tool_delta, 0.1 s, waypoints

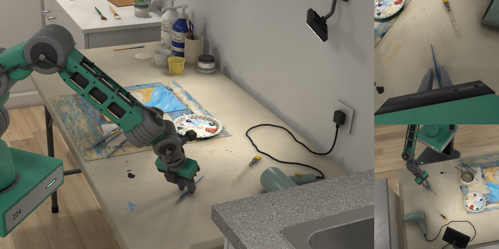R 35 977 1531, 26 85 46, 87 0 -49, 22. Camera 994, 2 45 89, 100 -4 0

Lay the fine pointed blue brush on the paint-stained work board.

R499500501499499500485
